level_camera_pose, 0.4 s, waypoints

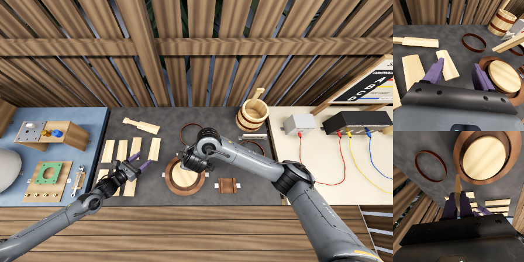R -51 697 185, -23 92 31, -24 26 -94, 12. L -274 796 198, 54 43 73, 82 -9 -56, 67. Base. Head 0 66. Camera 1713, 0 91 41, 100 0 0
R487674296477592531476526406012 L431699300554543573582491444067 B500500500 E500500

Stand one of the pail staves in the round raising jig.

R496674297495598518442512419000 L433703304535552578593493463067
